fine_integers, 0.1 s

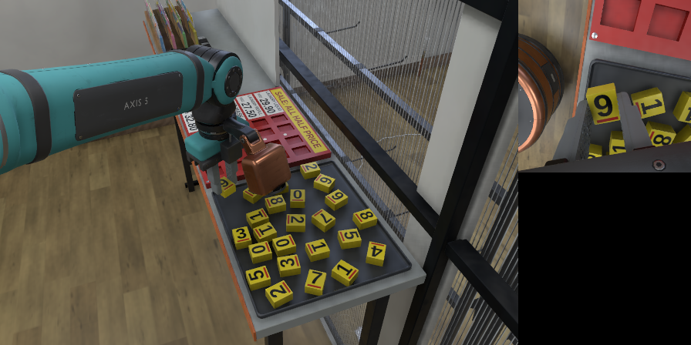R 355 511 57, 0 0 -100, 73 69 0, 27. Camera 449 -105 606, -3 76 -65, 100 1 -4
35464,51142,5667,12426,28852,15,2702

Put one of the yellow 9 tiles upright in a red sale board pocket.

36205,52134,6932,9082,30081,-4,0
